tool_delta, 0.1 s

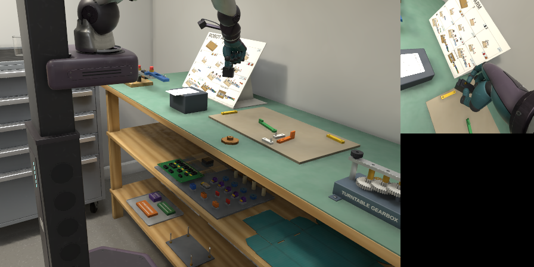R 120 272 1389, 0 100 0, 33 0 94, 7, tips 18 31 106, 19 61 109, 7 45 62, -10 42 56, -22 42 51. Base. Camera 1301, 1 36 93, 100 -4 0

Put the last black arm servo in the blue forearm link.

R527511500500500475493t501506497i501491495m500499501r500501499l500500500 B500500500
